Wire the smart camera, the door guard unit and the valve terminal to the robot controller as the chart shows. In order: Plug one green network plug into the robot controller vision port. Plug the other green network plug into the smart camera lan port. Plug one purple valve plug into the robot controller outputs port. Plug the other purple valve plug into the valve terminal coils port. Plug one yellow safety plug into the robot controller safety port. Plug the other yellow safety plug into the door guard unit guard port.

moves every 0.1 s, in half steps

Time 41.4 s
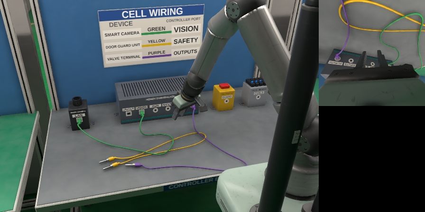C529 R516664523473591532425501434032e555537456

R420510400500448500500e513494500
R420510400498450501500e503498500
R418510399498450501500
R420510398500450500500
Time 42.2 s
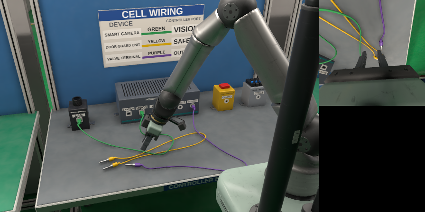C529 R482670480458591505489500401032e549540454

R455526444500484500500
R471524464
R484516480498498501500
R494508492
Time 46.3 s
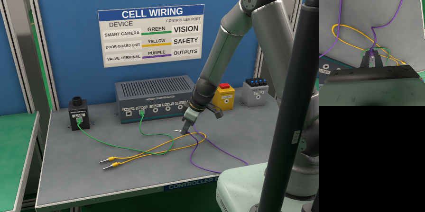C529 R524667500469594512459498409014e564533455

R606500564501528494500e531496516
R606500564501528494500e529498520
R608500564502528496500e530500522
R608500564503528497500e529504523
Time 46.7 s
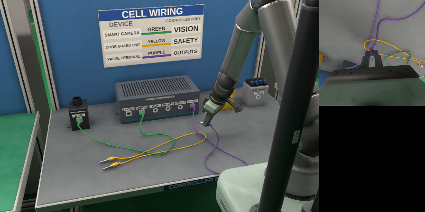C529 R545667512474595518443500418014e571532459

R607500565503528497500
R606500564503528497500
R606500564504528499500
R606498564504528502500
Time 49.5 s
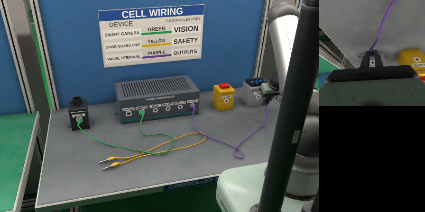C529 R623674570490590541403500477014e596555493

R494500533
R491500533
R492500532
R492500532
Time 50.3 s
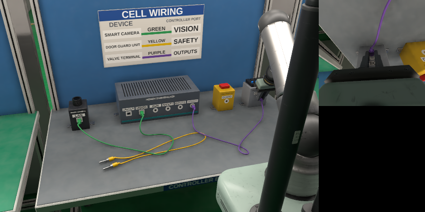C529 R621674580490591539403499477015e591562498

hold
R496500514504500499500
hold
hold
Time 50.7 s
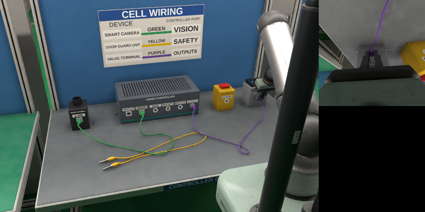C529 R620674581491591539403500477014e591562498

R497500505
R499500498
R499500496
hold
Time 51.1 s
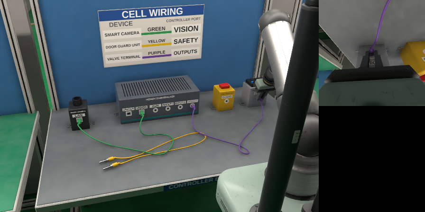C529 R620674581491591541403501477014e592561497

hold
R499498496501500502514
hold
hold
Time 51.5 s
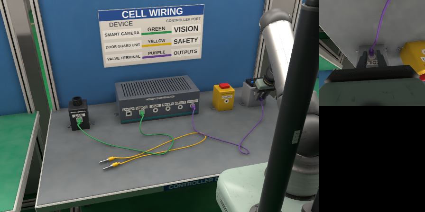C529 R620674580491590542403500477028e592561497

hold
hold
R500500500
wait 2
R502492496
R503480487e491486489
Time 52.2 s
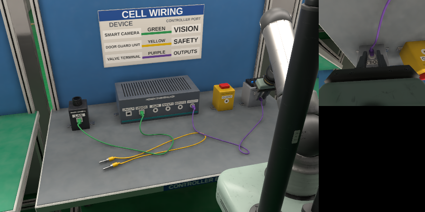C529 R621673579490590542403500477028e592560497

R501464473500498500500
R495454458500496500504
R476454445500490500500
R450466438497482500500
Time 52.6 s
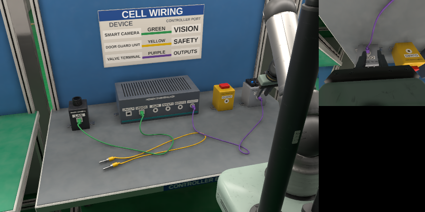C529 R618665571489590542404500473032e591550489

R423484439497476500500
R402498443500470500500
R390504443500466500500e478472464
R387504442498466501500e474476467
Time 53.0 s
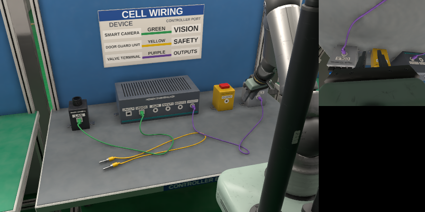C529 R595663556479591537413501450032e587542479

R387504442498466501500e476478470
R390504443500466500500
R388506441500466500500
R387506442500468500500
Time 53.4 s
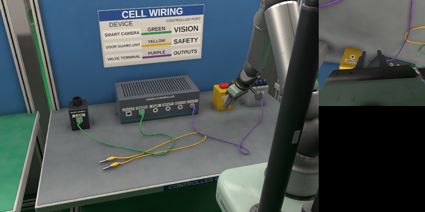C529 R570664543470591530429501429032e583538473

R388506444498468501500
R390504443498466501500
R390504443500466500500e464498480
R388504441500466500500
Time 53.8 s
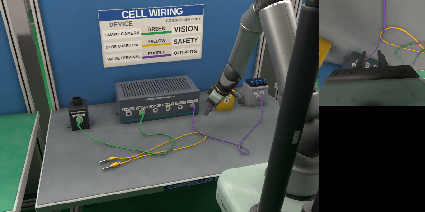C529 R545665531464591522449500414032e576536469

R388504441500466500500
R391504441500466500500
R391506441498466501500
R388506441498466501500
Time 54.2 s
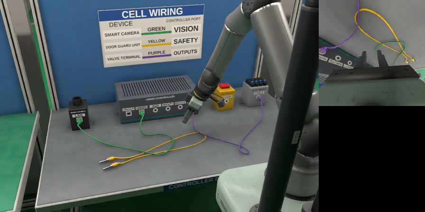C529 R520666518459591511474500404032e568537466

R390504440500466500500e446512484
R391502441500468500500
R391504441500468500500
R392506443500466500500
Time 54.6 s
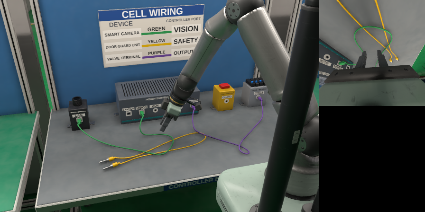C529 R496667504458591501499500400032e556540463

R390504440498466501500
R391504441498466501500e440528479
R392504443500466500500
R391506441500468500500
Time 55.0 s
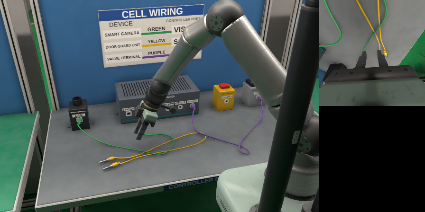C529 R472668491460591489525499403032e543547458

R398510444501472502500
R407514449501474502500
R423520459500482500500
R439526469498490501500e457538488
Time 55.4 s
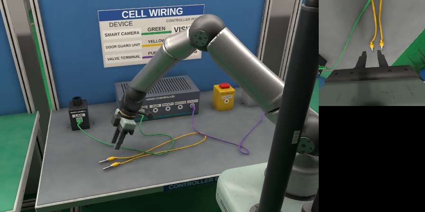C529 R453672481462591482541499409032e531555455

R461522480e471528493
R478516489
R492508496
hold
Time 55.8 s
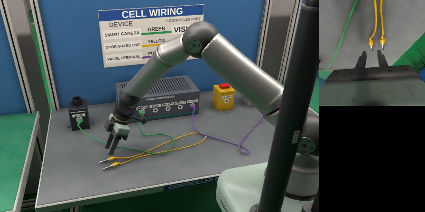C529 R448675479462591482542499409032e527560454

R500500500
hold
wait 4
R500506500
R500512500500498500500
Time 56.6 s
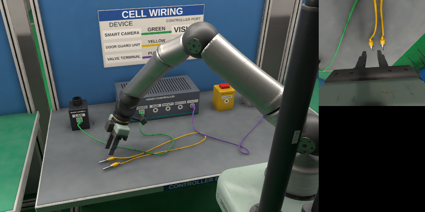C529 R448676479462590482542499409032e527560454

R500524500
R500532500502498499500
R498534501502496499500
R498534501
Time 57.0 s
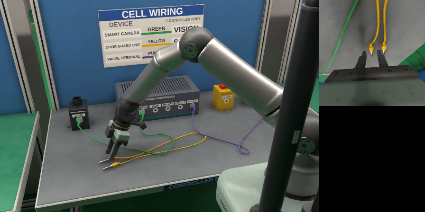C529 R448683479463591481544500410032e525564456

R500526500
R502516499500498500500
R500508500
hold
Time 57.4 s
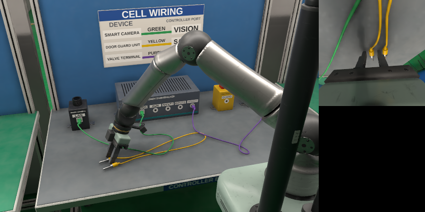C529 R448686479463591481545500411032e524567458

hold
R500498500500500500468
hold
hold
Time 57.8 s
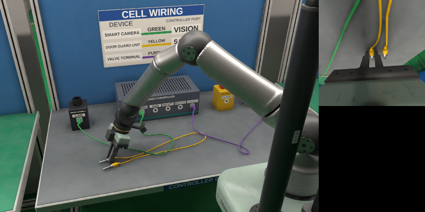C529 R448686479463591481545500411014e524567458

hold
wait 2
R501490502
R505476503500502500500
R513460510500508500500
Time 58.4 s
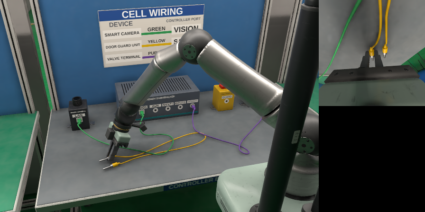C529 R449683479463591481544500410014e525565458

R521450519500514500500
R534448532500526500500
R547454542500538500500
R554462551500546500500e533454484
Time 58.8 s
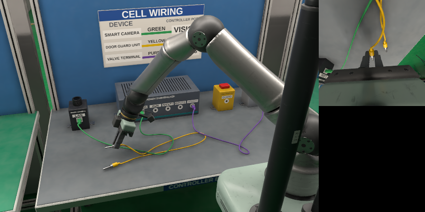C529 R456673486459591489526500403014e532555455

R559470558499550498500e528462480
R561478556499552498500
R562484555500554500500
R562492555502554499500
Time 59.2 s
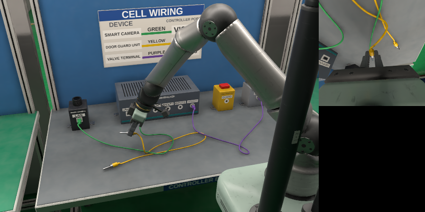C529 R469667498458591505486499401014e538547452

R562498555500554497500
R564500557500554500500
R564498557500552500500
R565498555500552500500
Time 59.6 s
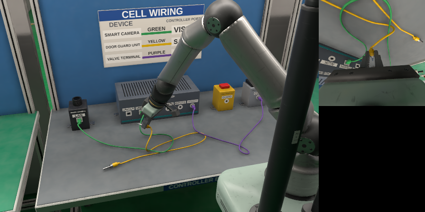C529 R484667511464591521448499415014e540545451

R564500554502554499500e483504475
R565500553502554499500e472510471
R564498554500554500500
R567500554499552498500
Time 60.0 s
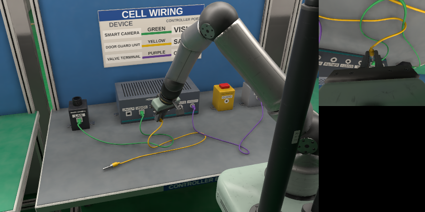C529 R498666523476591534418499443014e536546446

R563504552499550498500
R550510549502542499500
R536516545502532499500
R520526541502520499500
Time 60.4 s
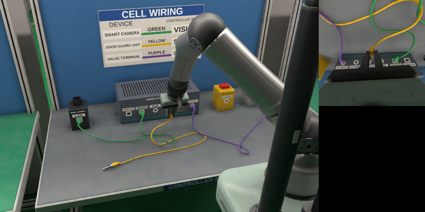C529 R509668534489591540404500472014e528553445

R505532532500510500500
R499526524
R497516513
R499508506
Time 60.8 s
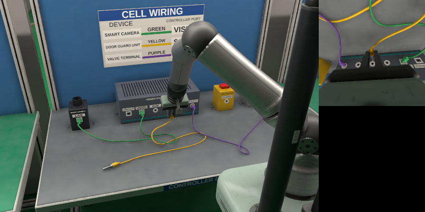C529 R510674539490591540403500477014e526559450

hold
hold
hold
hold
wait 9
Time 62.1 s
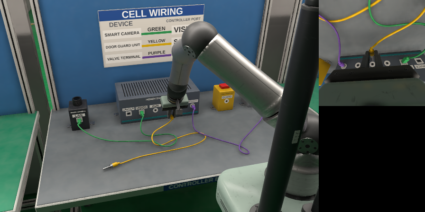C529 R510674539490591540403500477014e526559450

hold
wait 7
R500500513e493510501
R497498525e491516508
R495498532
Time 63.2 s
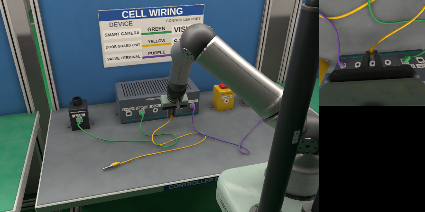C529 R510674542490591540403500477014e525561451

R495498535
R495500535
R494500533
R492500532
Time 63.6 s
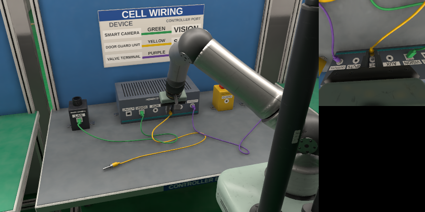C529 R509674548490591540403500477014e524565455

R491500533
R491500530
R492500532
R495500522504500502500
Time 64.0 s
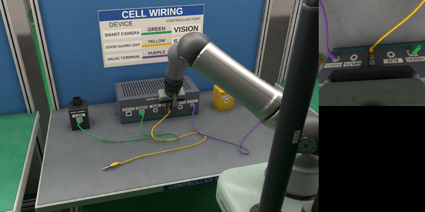C529 R507674554491592539403500477014e523568458

hold
hold
R498498507
R500498500
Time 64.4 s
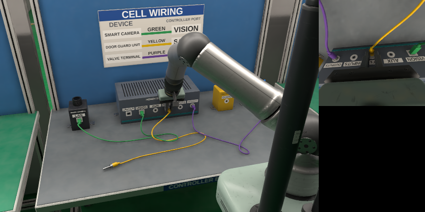C529 R507674554491592539403500477014e523568458

R500498497
hold
hold
R500498497500500500514
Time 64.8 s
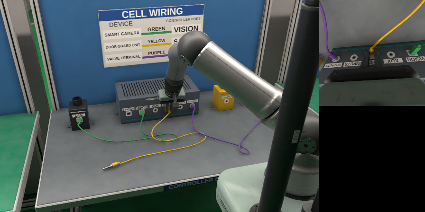C529 R507674554490591540403500477014e523567458

hold
hold
hold
hold
hold
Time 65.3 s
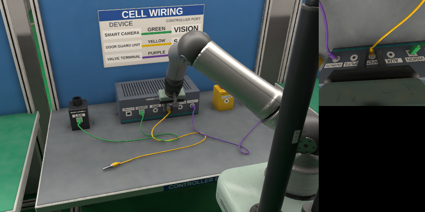C529 R507674553490591540403500477028e523567457

R502490496
R503478487
R505462471500498500500e505470465
R502454455500494500504
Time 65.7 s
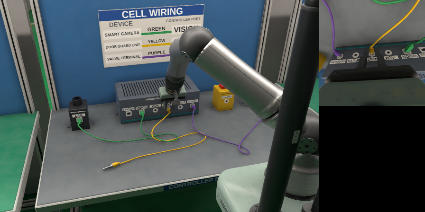C529 R508668549490591540403500476028e524563453

R491456441500482500500
R479470432500470500500
R462488430500460500500
R450502432500452500500
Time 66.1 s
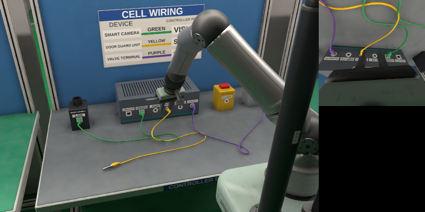C529 R502662534479591537412500452032e532551447

R446506433500448500500
R445506432500446500500
R443506430500444500500e524484511
R445508432500446500500e516490510
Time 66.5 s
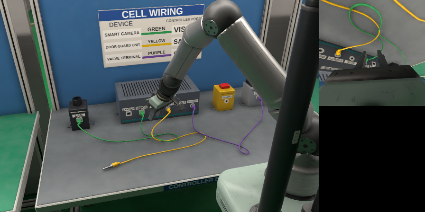C529 R489664519467591526439500420032e539545449

R443508430500446500500
R446508430500446500500
R446508430498446501500
R446506430498446501500
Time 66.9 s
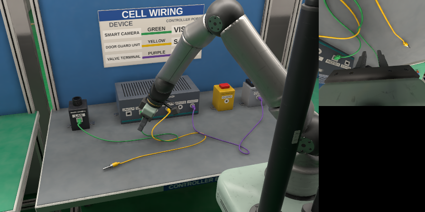C529 R477666503459591510477500403032e541544452

R449508431500446500500
R449508428500446500500
R448506429500446500500
R449508431500446500500e476520496
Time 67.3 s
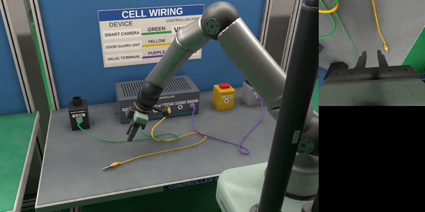C529 R466667488459591493518501402032e539547453

R450512432500452500500e472524494
R453516435498458501500e471524495
R460524445498470501500
R465528454500482500500
